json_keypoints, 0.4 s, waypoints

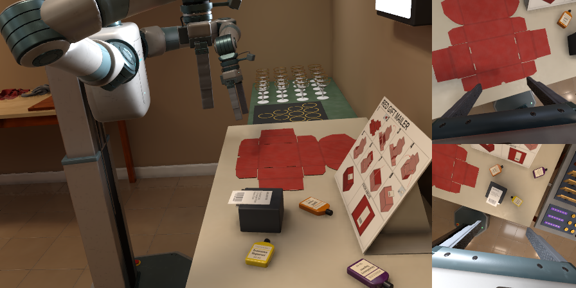R 331 -504 398, 0 0 -100, 0 -100 0, 128. L 461 50 173, 13 -18 -97, -27 -95 14, 128. Base. Camera 321 -1438 632, 2 93 -36, 99 -6 -11
{"right": {"points": [331.2, -504.0, 518.4, 330.9, -429.7, 398.5, 330.9, -577.7, 398.2]}, "left": {"points": [445.7, 72.6, 290.4, 440.9, -19.9, 184.1, 481.5, 120.8, 162.9]}, "base": [0.0, 0.0, 0.000]}

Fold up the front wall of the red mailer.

{"right": {"points": [331.1, -504.3, 518.6, 330.8, -429.9, 398.8, 330.7, -577.9, 398.4]}, "left": {"points": [419.2, 106.0, 280.6, 411.6, 32.6, 160.5, 426.8, 179.8, 160.8]}, "base": [0.1, -0.1, 0.000]}
